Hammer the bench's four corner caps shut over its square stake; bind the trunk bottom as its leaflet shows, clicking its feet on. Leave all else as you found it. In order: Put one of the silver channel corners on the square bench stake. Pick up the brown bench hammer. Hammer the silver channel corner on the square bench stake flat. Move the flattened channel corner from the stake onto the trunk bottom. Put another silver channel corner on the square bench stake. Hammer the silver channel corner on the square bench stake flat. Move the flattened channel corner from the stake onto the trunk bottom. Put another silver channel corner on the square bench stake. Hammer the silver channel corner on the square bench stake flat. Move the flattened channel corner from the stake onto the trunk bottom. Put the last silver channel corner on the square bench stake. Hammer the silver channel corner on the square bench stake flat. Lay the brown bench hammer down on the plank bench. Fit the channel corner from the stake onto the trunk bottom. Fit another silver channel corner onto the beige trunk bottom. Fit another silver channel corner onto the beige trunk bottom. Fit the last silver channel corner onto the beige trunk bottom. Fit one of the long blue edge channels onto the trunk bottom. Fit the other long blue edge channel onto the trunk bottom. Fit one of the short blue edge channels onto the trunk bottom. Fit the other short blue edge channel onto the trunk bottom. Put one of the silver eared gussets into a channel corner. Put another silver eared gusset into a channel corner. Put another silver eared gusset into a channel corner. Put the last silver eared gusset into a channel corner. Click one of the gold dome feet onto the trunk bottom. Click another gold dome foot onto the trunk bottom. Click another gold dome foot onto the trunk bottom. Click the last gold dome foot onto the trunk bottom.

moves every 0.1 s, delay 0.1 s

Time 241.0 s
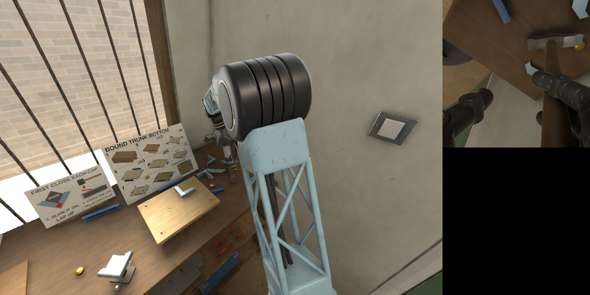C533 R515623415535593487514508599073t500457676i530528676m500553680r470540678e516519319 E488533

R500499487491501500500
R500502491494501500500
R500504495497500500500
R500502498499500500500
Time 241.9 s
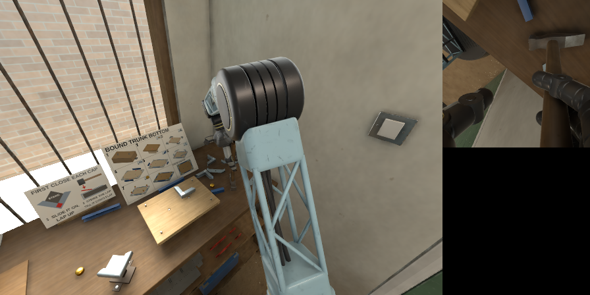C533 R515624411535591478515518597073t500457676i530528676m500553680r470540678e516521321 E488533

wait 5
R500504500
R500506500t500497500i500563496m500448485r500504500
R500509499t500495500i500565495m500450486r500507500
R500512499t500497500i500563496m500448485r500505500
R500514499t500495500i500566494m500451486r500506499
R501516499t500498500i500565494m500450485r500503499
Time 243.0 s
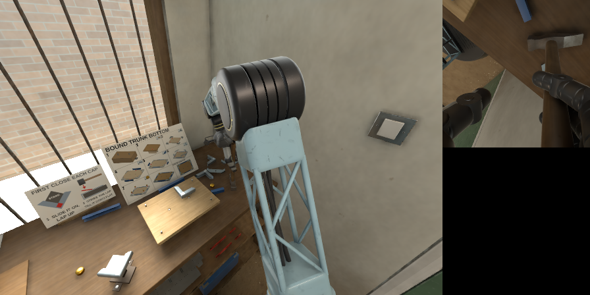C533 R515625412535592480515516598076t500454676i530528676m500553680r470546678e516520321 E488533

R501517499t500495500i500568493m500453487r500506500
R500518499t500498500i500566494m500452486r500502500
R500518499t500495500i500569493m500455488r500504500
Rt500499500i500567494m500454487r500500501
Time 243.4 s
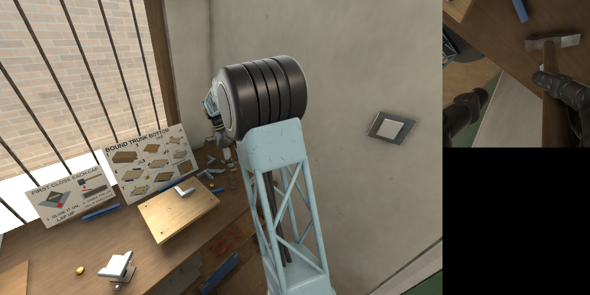C533 R515625412534592482515513598078t500451676i530528675m500552679r470551678e516520320 E488533

R501518499t500496500i500568493m500457488r500503500
Rt500493500i500571493m500461490r500505500
Rt500490500i500573493m500465492r500509500
Rt500489500i500574492m500469494r500512500
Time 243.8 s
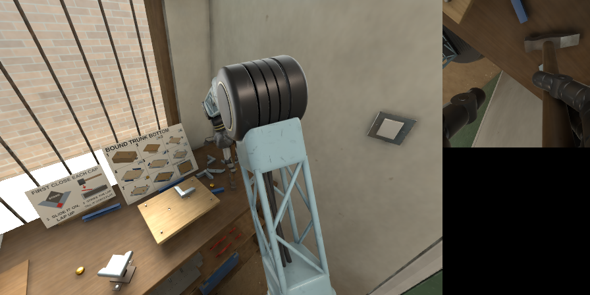C533 R515626412534592482515513598085t500444676i530529675m500552679r470558678e516520320 E488533

Rt500488500i500572492m500474496r500514500
Rt500488500i500578489m500479498r500515499
Rt500488500i500585485m500483500r500515499
Rt500491500i500577487m500485501r500510499
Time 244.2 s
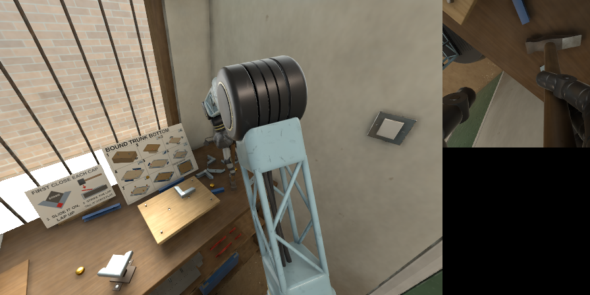C533 R514626412533592481515515598106t500430676i530536676m500560679r470578677e516520321 E488533

Ri500575486m500485501r500504500
Ri500574485m500486501r500499501
Ri500529491m500497501r500494502
Rt500499500i500480508m500517500r500492502
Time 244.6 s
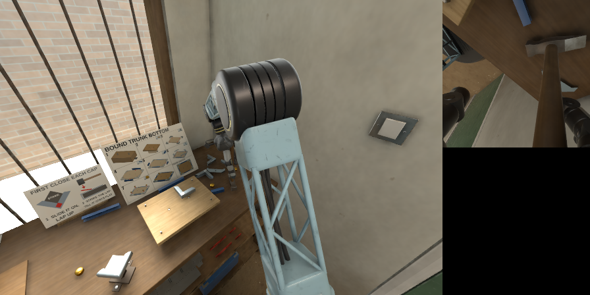C533 R515630411534591478515518597099t500426676i530606666m500548680r470582677e515521322 E488534

Ri500472511m500522498r500492501
Ri500474509m500519497
hold
Ri500493502m500505499
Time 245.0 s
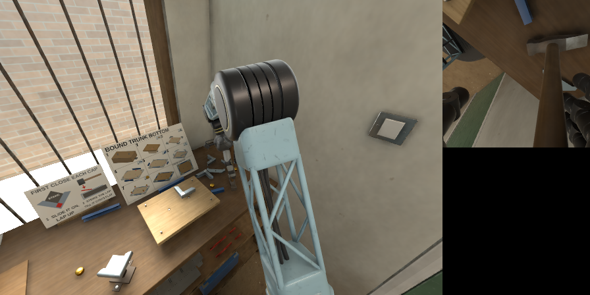C533 R515630411535591477515518597122t500425676i530578677m500570679r470573678e515522323 E488533

hold
hold
R500498501
R500496502
R501493504
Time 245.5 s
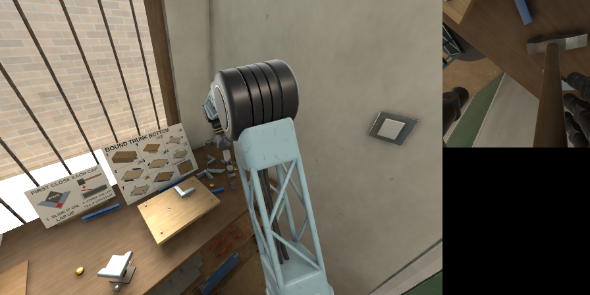C533 R515629412535591478515518597125t500425676i530574678m500573678r470573678e515522323 E488533

R501491506
R502489508
R502487509
R502486508
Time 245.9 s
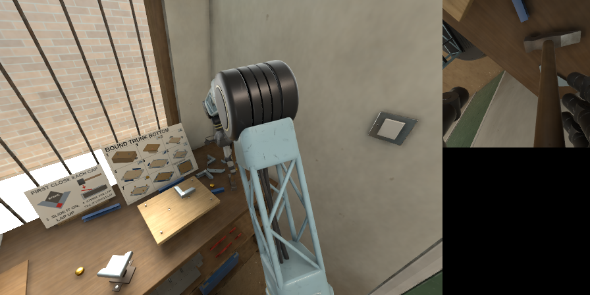C533 R516624415535591478515518597125t500425676i530574678m500573678r470573678e515522324 E488533

R501488507
R500493504
hold
R500500500
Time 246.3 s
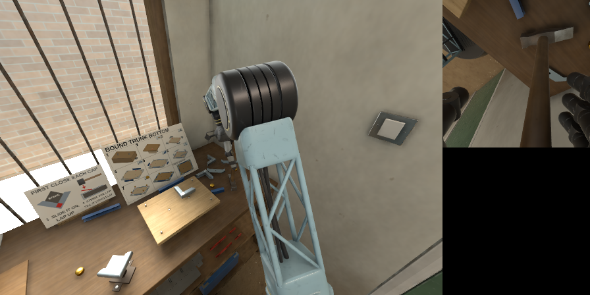C533 R516621417535591478515518597125t500425676i530574678m500573678r470573678e515523325 E488533

hold
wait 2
R499495506503500504500
R497490513506500509500
R497486516508500512500
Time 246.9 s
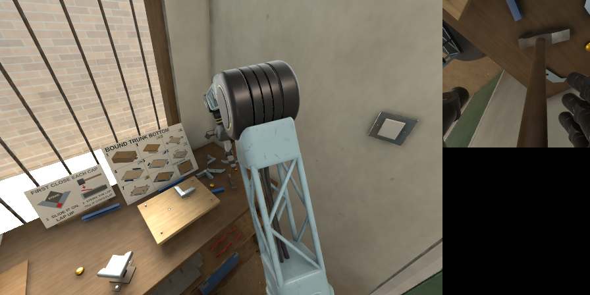C533 R516620418532593480514516598125t500425676i530574678m500573678r470573678e516522324 E488533

R497485516509500513500
R498476510508500512500
R501464503507500511500
R501457500507500510500
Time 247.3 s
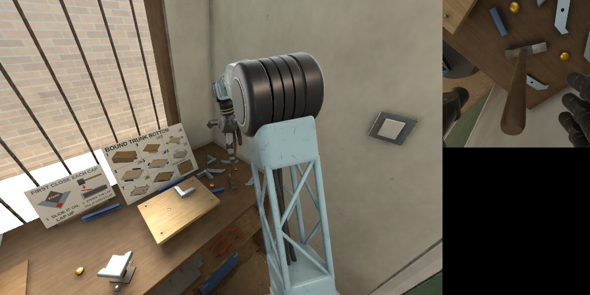C533 R514612424516598490512508599125t500425676i530574678m500573678r470573678e522519320 E488533

R501456499506500510500
R501463499505500508500
R501473500504500506500
R501486500
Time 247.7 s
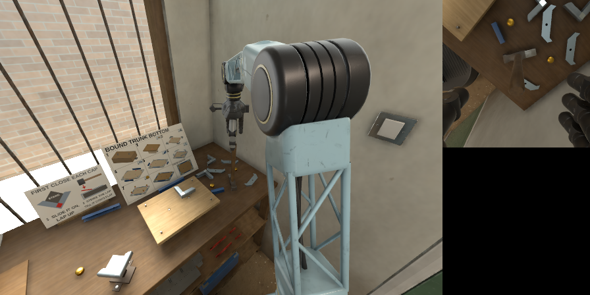C533 R514594424502600499511501599125t500425676i530574678m500573678r470573678e529514311 E488533

hold
R500500500
hold
hold
Rt500497500i500508499m500503500r500508499
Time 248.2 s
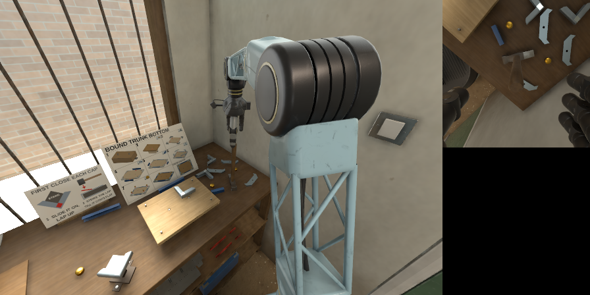C533 R514593424502600499511500599125t500425676i530574678m500573678r470573678e530513310 E488533

Rt500492501i500520496m500509501r500520496
Rt500490502i500538488m500514501r500538488
Rt500486500i500537485m500514500r500537485
Ri500526486r500526486
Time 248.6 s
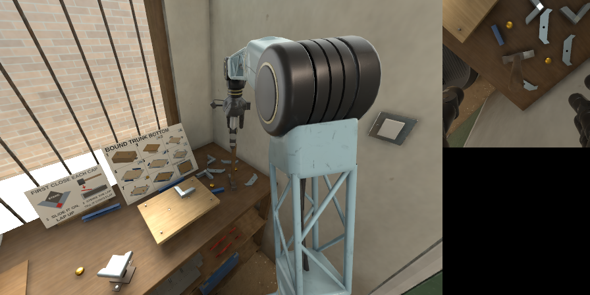C533 R514593424502600499511500599151t500413677i530610668m500588679r470609668e530513310 E488533

Ri500514490r500513491
Rt500498499i500506494r500508493
hold
R499499499t500501500i500504496m500498500r500503497
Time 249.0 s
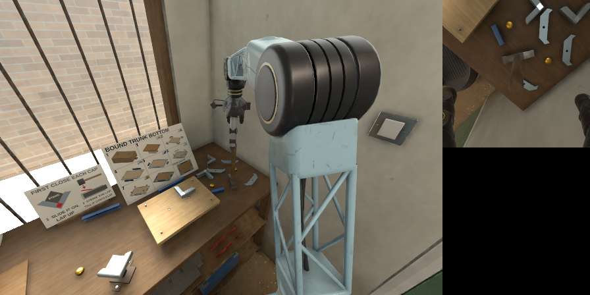C533 R514593424502600499511500599152t500408676i530620661m500591678r470623658e530513310 E488533

R496492496500498501500t500505500m500494500
R492485490500494501500t500508500m500492500
R482486477500487500500t500510499m500491499
R472492465500481500500t500510499m500490499
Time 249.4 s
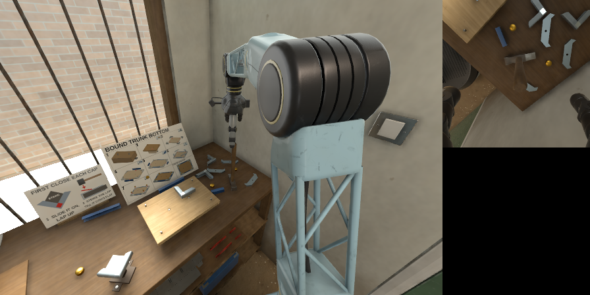C533 R512589421501600499506500600146t500414677i530620661m500583679r470624657e530513308 E488533

R464497456500474500500t500509499m500490499
R461499452500468500500t500507500m500490500
R460500450499465500500t500506500m500490500
R461499451499464500500t500506500m500489500
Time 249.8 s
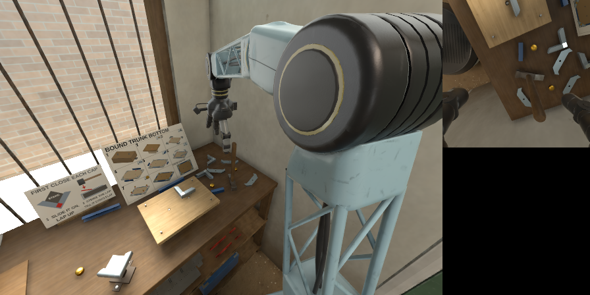C533 R495588400501600501460500592120t500425676i530620661m500569678r470624657e535508292 E488533

R463499454499463501500t500507500m500489500
R464500456499463501500t500508499m500494500
R465500457499464500500t500508499m500494500
R466500458499464500500t500508500
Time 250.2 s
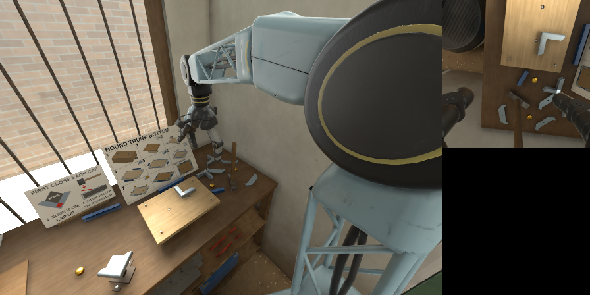C533 R480588381501600501419500559102t500434676i530620661m500559678r470624657e539506281 E488533

R467499459499463501500t500508500m500496500
R467500460499463501500t500503501i500504497m500489500r500498502
R467500460499464500500t500498500i500505496m500499500r500501500
R467500460499464500500t500500499
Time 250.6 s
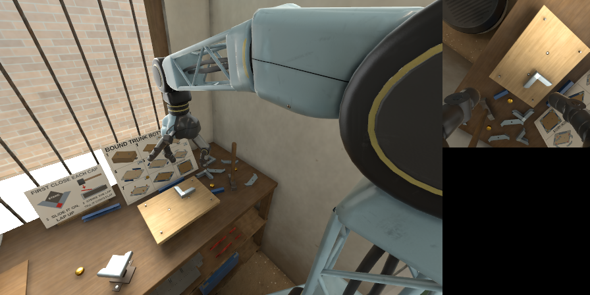C533 R467588363501600501400500509089t500439676i530623659m500551678r470624657e541506275 E488533

R468499460499464500500t500504499
R468499460499464501500t500505500
R466500459499463501500
R465501458499463500500
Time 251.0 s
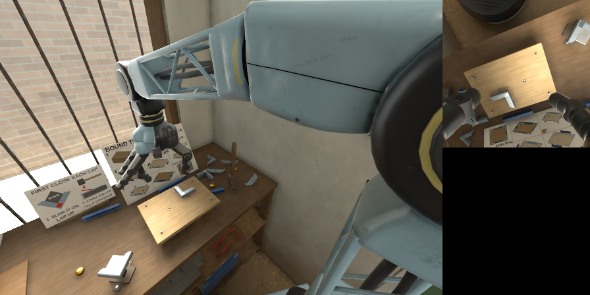C533 R453588346500600501410500457090t500442676i530623658m500555678r470625656e542506272 E488533

R465500457499464500500
R500500500500500500500
hold
hold
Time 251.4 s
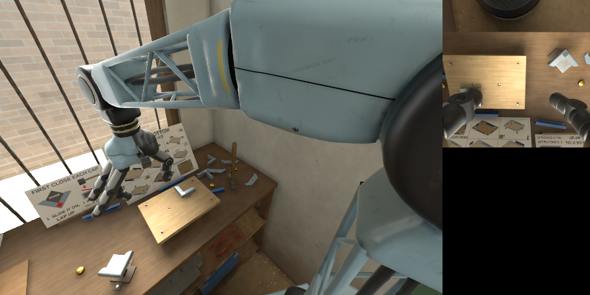C533 R449588341501600502418502443089t500443676i530623658m500555678r470625656e542506272 E488533

hold
hold
hold
R500498500
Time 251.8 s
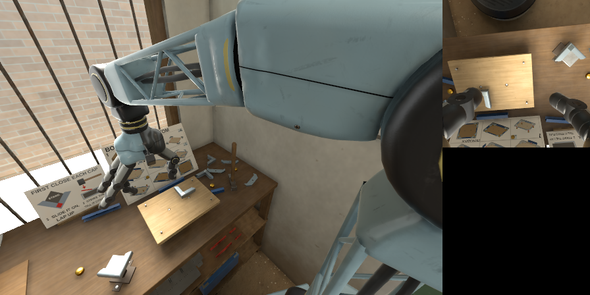C533 R450588342500600501416501445089t500443676i530623658m500555678r470625657e541506272 E488533

R500493500e500493500
R501486501e500485500
R501479500e500479500
R500475500e500478500
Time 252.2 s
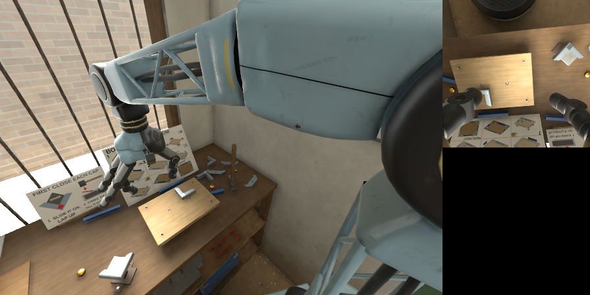C533 R450588342500600501416501445089t500443676i530623658m500555678r470625657e541507272 E488533

R500472500e500478500
R500475500e500478500
R500478500e500478500
R500479500e500478500
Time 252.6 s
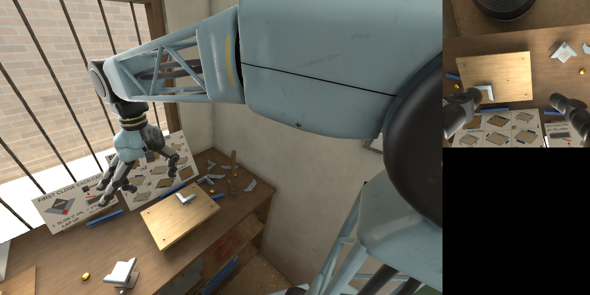C533 R450586342500600501416501445089t500443676i530623658m500555678r470625657e542506272 E488533

R500477500e500478500
R500478500e500478500
R500478500e500478500
R501479500e500478500
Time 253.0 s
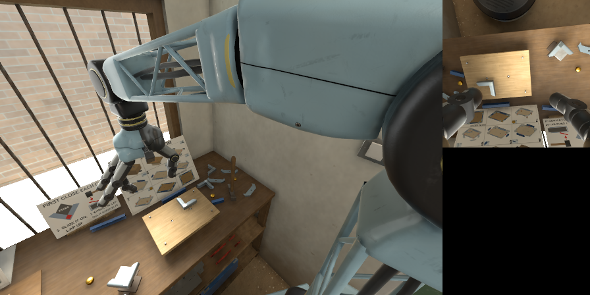C533 R450586342500600501416501445089t500443676i530623658m500555678r470625657e542506272 E488533

R501478500e500478500
R500478500e500478500
R500481500e500478501
R500487500e499480501
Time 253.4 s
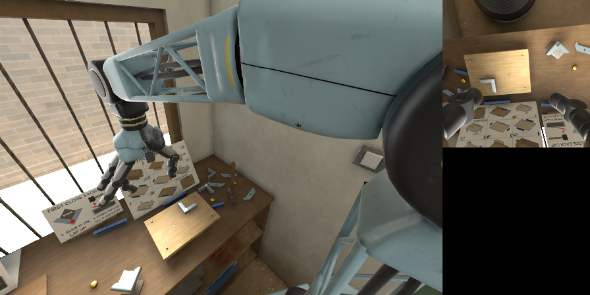C533 R450586342500600501416501446089t500443676i530623658m500555678r470625657e542506272 E488533

hold
hold
hold
hold
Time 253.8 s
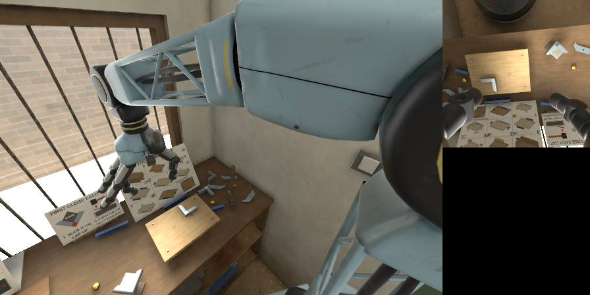C533 R450588342500600501416501445089t500443676i530623658m500555678r470625657e541506272 E488533

hold
R496491496500498500500
R491484489500496500500
R481485476500491500500
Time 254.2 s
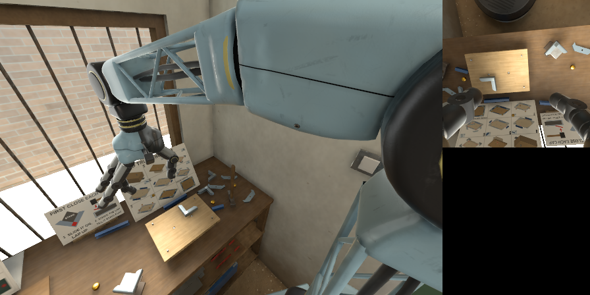C533 R448585340500600501418501443089t500443676i530623658m500555678r470625657e541506272 E488533

R471494464500486500500
R465509458500481500500
R466522459499477500500
R474539467499475500500
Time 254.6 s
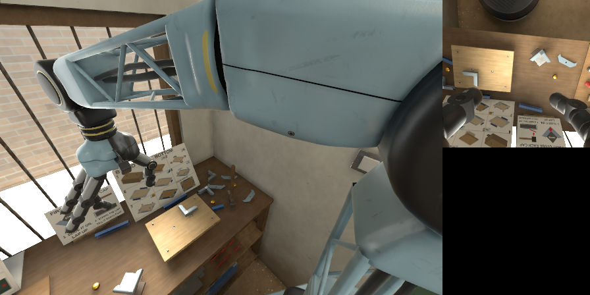C533 R436587324500600501435501424089t500443676i530623658m500555678r470625657e539506273 E488533

R482553477499474500500
R488561485499473501500
R492563490499473501500
R495564492499475501500
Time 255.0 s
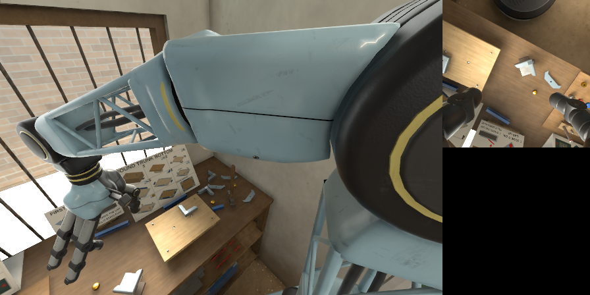C533 R430611316501600500467500405089t500443676i530623658m500555678r470625657e532507276 E488533

R496565494500478501500
R497565496500483501500
R499565497500487501500
R499565498500493501500
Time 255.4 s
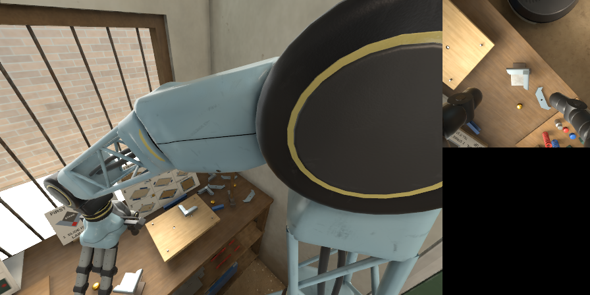C533 R428637314501600500493500400089t500443676i530623658m500555678r470625657e522509284 E488533

R500564499
R500560500
R501554500e469512517
R501543500e474511512
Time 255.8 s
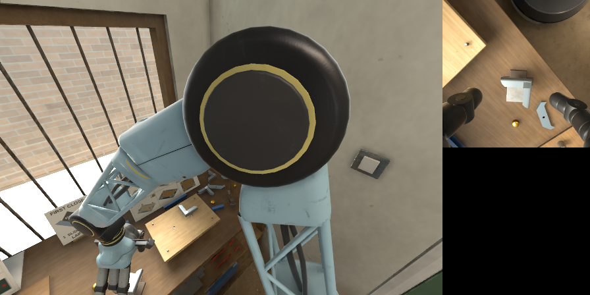C533 R428660314501600500495500400089t500443676i530623658m500555678r470625657e512512290 E488533

R501530500
R501515500
hold
hold
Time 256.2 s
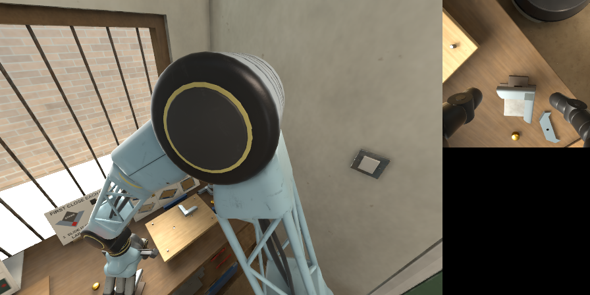C533 R428670314500600500495500400089t500443676i530623658m500555678r470625657e503516294 E488533

hold
R496510501
R492521501
R489528501
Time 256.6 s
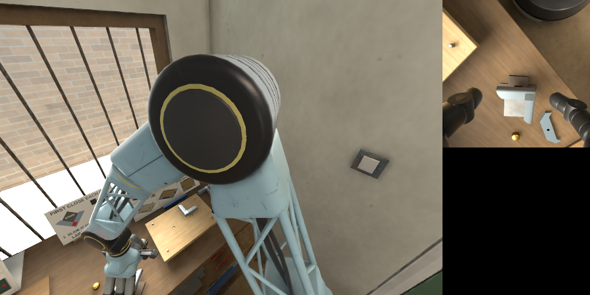C533 R426674314500600500495500400089t500443676i530623658m500555678r470625657e499518296 E488533

R490528500500501500500
R492523499
R495519500
R498514500
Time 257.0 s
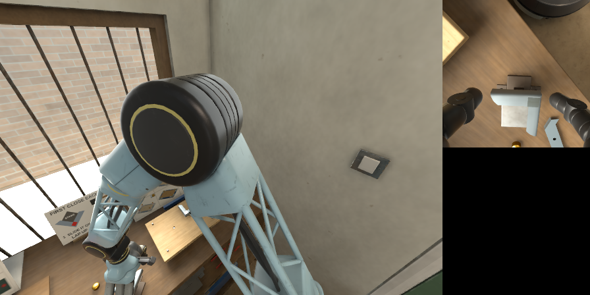C533 R423684314500600500494500400089t500443676i530623658m500555678r470625657e491523300 E488533

R500512500
R500507500
Rt500501500m500498500
Rt500505500m500494500
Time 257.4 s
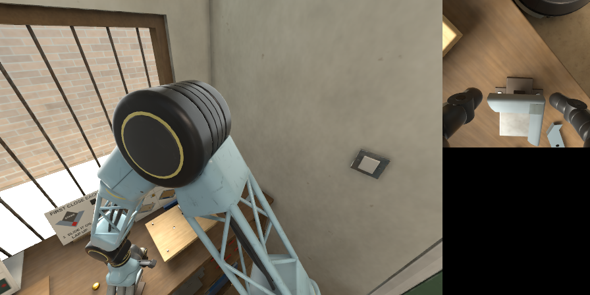C533 R422688314500600500494500400089t500443676i530623658m500555678r470625657e488524301 E488533

Rt500508500m500491500
Rt500511500m500495500
Rt500505500m500495500
Rt500505500m500495500
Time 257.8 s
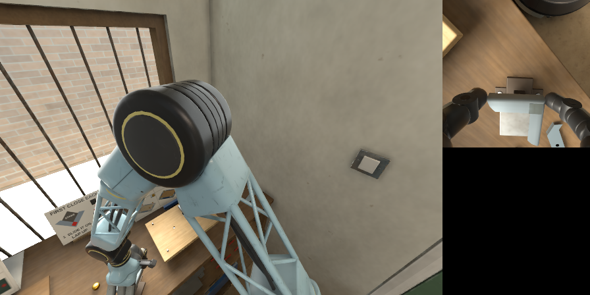C533 R422688314500600500494500400073t500451676i530623658m500547678r470625657e488524301 E488533

Rt500501500m500496500r500499501
Rt500505499i500499501m500492499r500496503
Rt500508499i500494505m500488499r500493506
Ri500491508r500493506
R501500499t500509499i500491507m500487499r500492506
R503500496i500492506r500492506
